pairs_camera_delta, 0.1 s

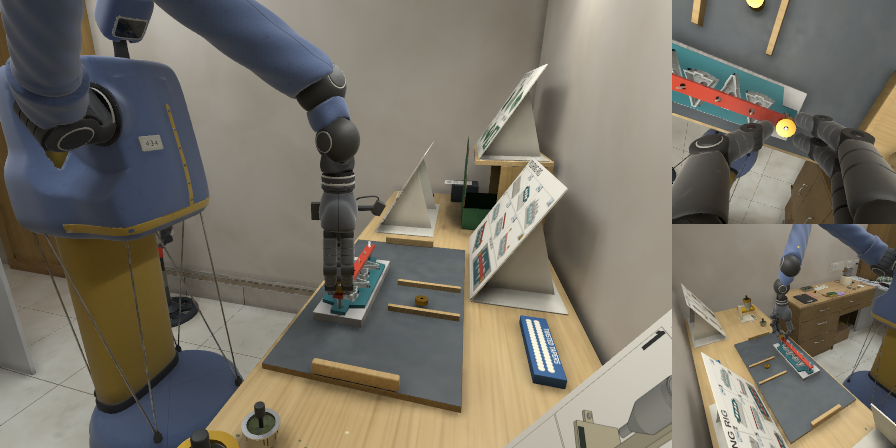R 6 106 734, 1 95 31, -1 31 -95, 26, tips 0 -25 176, 15 23 178, -15 23 178. Base. Camera 428, -2 -95 -31

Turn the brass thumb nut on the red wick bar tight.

position x=-1 y=+0 z=+0 rotation rx=-0.3 ry=-20.5 rz=-6.6 grip=-1 thumb thumb_x=+0 thumb_y=+1 thumb_z=+0 index index_x=+0 index_y=+0 index_z=+0 middle middle_x=+0 middle_y=+0 middle_z=+0 | base forward=+0 left=+0 turn_left=+0.0
